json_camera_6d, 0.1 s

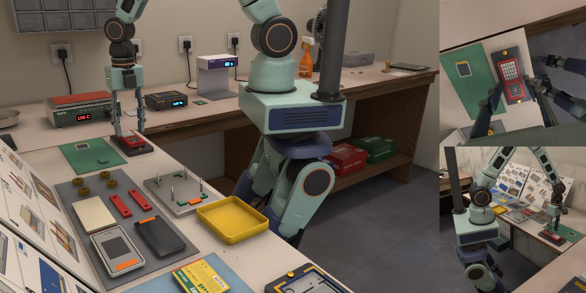R -272 -59 1083, 0 93 38, 83 -21 51, 59. Base. Camera 414, 0 -93 -38
{"arm": {"position": [-0.272, -0.059, 1.083], "rotation": [-0.551, -0.314, 0.773, 0.834, -0.206, 0.511], "gripper": 0.059}, "base": [0.000, 0.000, 0.000]}

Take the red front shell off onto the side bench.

{"arm": {"position": [-0.272, -0.057, 1.084], "rotation": [-0.551, -0.314, 0.773, 0.834, -0.207, 0.511], "gripper": 0.059}, "base": [0.000, 0.000, 0.000]}
